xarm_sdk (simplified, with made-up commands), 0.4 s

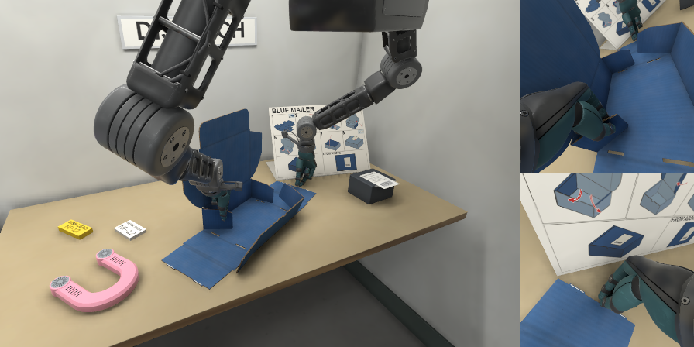R 284 -309 16, -2 51 -86, 2 -86 -51, 0, tips 15 42 124, 23 50 125, 6 51 125, -10 41 61. L 315 78 54, 1 0 -100, -53 85 -1, 0, tips 17 -41 124, 17 -52 125, 6 -45 63, -10 -43 56. Base. Camera -262 647 577, 55 -72 -43, -79 -61 0
right.set_servo_cartesian([284.0, -308.5, 15.5, -149.1, 0.4, 1.7])
right.set_gripper_position(0)
right.move_thumb(14.6, 41.7, 124.1)
right.move_index(23.3, 50.0, 125.3)
right.move_middle(6.5, 50.8, 124.6)
right.move_ring(-9.8, 41.2, 60.8)
left.set_servo_cartesian([314.7, 78.5, 53.5, -179.6, 0.7, -148.1])
left.set_gripper_position(0)
left.move_thumb(17.2, -40.8, 123.8)
left.move_index(16.8, -52.4, 124.6)
left.move_middle(6.4, -44.8, 62.7)
left.move_ring(-10.0, -43.3, 55.7)
base.move(0.0, 0.0, 0.0)

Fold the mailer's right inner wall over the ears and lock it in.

right.set_servo_cartesian([282.7, -292.7, 14.7, -149.1, 0.4, 1.7])
right.move_thumb(15.3, 46.5, 122.9)
right.move_index(22.7, 48.1, 124.6)
right.move_middle(6.3, 49.5, 123.9)
left.set_servo_cartesian([311.5, 82.8, 42.1, -180.4, 0.8, -148.2])
left.set_gripper_position(1)
left.move_thumb(17.5, -61.6, 114.9)
left.move_index(20.3, -32.9, 115.4)
left.move_middle(6.4, -44.8, 62.6)
left.move_ring(-10.0, -43.4, 55.7)
base.move(0.0, -0.1, 0.0)
